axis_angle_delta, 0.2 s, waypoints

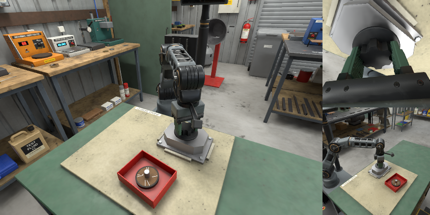R 457 298 88, 0 0 -100, 74 -68 0, 51. Base. Camera 873 452 454, -72 -44 -54, -51 86 -3

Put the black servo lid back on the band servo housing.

position: 0.0 0.0 -0.2; rotation: -0.03 0.00 1.00 0.2; gripper: 6.5
base: 0.0 0.0 0.1
